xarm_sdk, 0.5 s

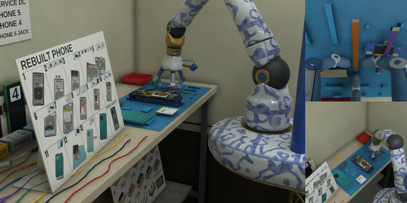R 480 -203 1, 9 0 -100, 52 85 4, 28, tips 0 -21 133, 18 10 133, -21 12 133. Base. Camera -145 1287 477, 41 -86 -31, -90 -43 0
arm.set_servo_cartesian([480.1, -203.3, 0.6, 177.5, 4.4, 148.4])
arm.set_gripper_position(168)
arm.move_thumb(0.0, -21.2, 132.7)
arm.move_index(18.0, 10.1, 132.6)
arm.move_middle(-21.1, 12.1, 133.1)
base.move(0.0, 0.0, 0.0)

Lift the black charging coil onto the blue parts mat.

arm.set_servo_cartesian([474.7, -172.3, 32.9, 178.2, 3.4, 154.7])
arm.set_gripper_position(158)
arm.move_thumb(0.0, -21.2, 132.8)
arm.move_index(18.6, 10.5, 133.0)
arm.move_middle(-19.1, 11.0, 133.0)
base.move(0.2, 0.0, 0.0)
